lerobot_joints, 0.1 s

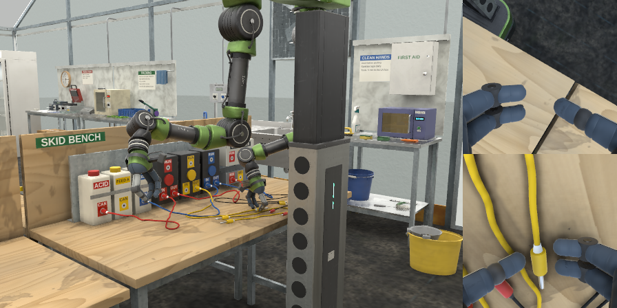R joints -45 -14 85 30 -93 64, 201 -45 6, 2 -15 -99, 94 -35 7, 27, tips 0 -23 129, 12 21 130, -12 22 131. L joints 75 -1 104 -35 -80 -146, 97 621 203, -24 -11 -97, -42 91 0, 27, tips 0 23 130, 12 -22 131, -12 -21 131. Torso joints 830. Base. Camera -920 1420 546, 65 -74 -16, -75 -66 0
{"right_j1.pos": -45.1, "right_j2.pos": -13.8, "right_j3.pos": 84.7, "right_j4.pos": 29.7, "right_j5.pos": -93.3, "right_j6.pos": 64.0, "right_grip.pos": 22, "right_thumb_x.pos": 0.0, "right_thumb_y.pos": -22.8, "right_thumb_z.pos": 129.2, "right_index_x.pos": 11.5, "right_index_y.pos": 21.4, "right_index_z.pos": 130.5, "right_middle_x.pos": -11.5, "right_middle_y.pos": 21.9, "right_middle_z.pos": 130.5, "left_j1.pos": 74.7, "left_j2.pos": -0.9, "left_j3.pos": 104.5, "left_j4.pos": -35.1, "left_j5.pos": -79.7, "left_j6.pos": -146.4, "left_grip.pos": 21, "left_thumb_x.pos": 0.0, "left_thumb_y.pos": 22.6, "left_thumb_z.pos": 129.8, "left_index_x.pos": 11.5, "left_index_y.pos": -21.8, "left_index_z.pos": 130.8, "left_middle_x.pos": -11.5, "left_middle_y.pos": -21.3, "left_middle_z.pos": 130.9, "t1.pos": 829.6, "forward.pos": 0.0, "left.pos": 0.0, "turn_left.pos": 0.0}

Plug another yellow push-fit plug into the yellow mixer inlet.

{"right_j1.pos": -44.7, "right_j2.pos": -14.0, "right_j3.pos": 84.9, "right_j4.pos": 29.8, "right_j5.pos": -93.3, "right_j6.pos": 64.1, "right_grip.pos": 22, "right_thumb_x.pos": 0.0, "right_thumb_y.pos": -22.5, "right_thumb_z.pos": 129.6, "right_index_x.pos": 11.5, "right_index_y.pos": 22.3, "right_index_z.pos": 130.6, "right_middle_x.pos": -11.5, "right_middle_y.pos": 22.4, "right_middle_z.pos": 130.4, "left_j1.pos": 74.7, "left_j2.pos": -0.9, "left_j3.pos": 104.4, "left_j4.pos": -35.1, "left_j5.pos": -79.7, "left_j6.pos": -146.4, "left_grip.pos": 22, "left_thumb_x.pos": 0.0, "left_thumb_y.pos": 22.5, "left_thumb_z.pos": 130.0, "left_index_x.pos": 11.5, "left_index_y.pos": -22.1, "left_index_z.pos": 130.4, "left_middle_x.pos": -11.5, "left_middle_y.pos": -21.4, "left_middle_z.pos": 131.2, "t1.pos": 829.6, "forward.pos": 0.0, "left.pos": -0.1, "turn_left.pos": 0.0}
